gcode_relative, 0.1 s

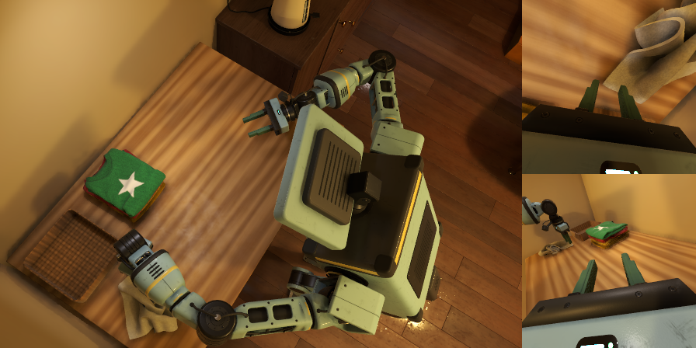R 523 -179 179, 72 66 -22, 68 -74 0, 45. L 662 351 47, 1 9 -100, 4 100 9, 36. Base. Camera 348 463 1412, 6 -38 -92, -92 -38 10

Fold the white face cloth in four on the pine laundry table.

T2 G91 G1 X-0.2 Y2.2 Z-3.0
